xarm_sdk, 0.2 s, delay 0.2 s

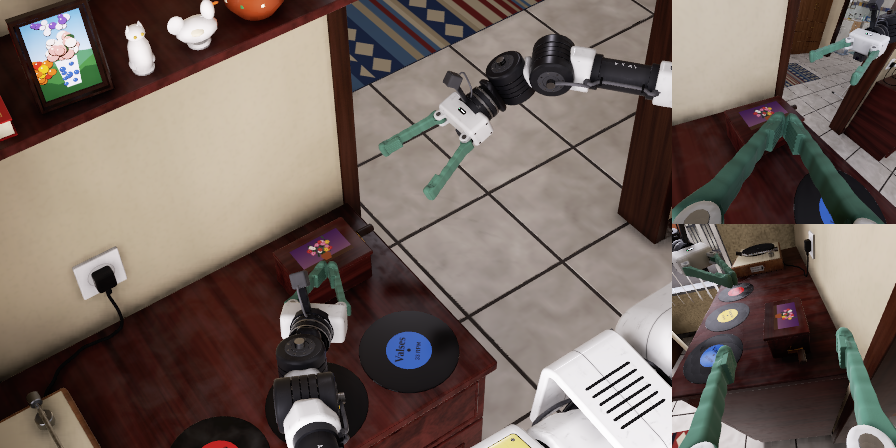R 770 148 970, 0 93 -38, 100 -1 -1, 124. L 653 396 972, 73 -62 -28, -64 -77 1, 0. Camera -370 935 2346, 59 -33 -74, -54 -84 -7
right.set_servo_cartesian([770.2, 147.8, 970.1, -178.7, -67.7, 88.5])
right.set_gripper_position(850)
left.set_servo_cartesian([653.3, 395.8, 971.7, 178.8, -73.7, -38.9])
left.set_gripper_position(0)

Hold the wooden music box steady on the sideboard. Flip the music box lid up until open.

right.set_servo_cartesian([770.2, 148.1, 928.6, -178.7, -67.8, 88.5])
left.set_servo_cartesian([653.2, 395.9, 929.9, 178.6, -73.7, -38.7])
